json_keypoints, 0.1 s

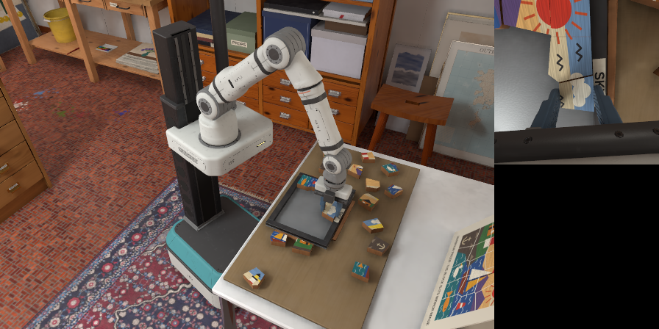R 554 68 48, -1 0 -100, 95 30 -1, 43. Base. Camera 1089 -761 1078, -58 50 -65, 68 73 -4
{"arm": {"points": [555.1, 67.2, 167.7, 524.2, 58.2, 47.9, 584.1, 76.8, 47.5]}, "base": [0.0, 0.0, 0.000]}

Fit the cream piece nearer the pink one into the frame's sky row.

{"arm": {"points": [555.2, 67.6, 165.4, 529.5, 60.2, 45.6, 579.0, 75.5, 45.2]}}
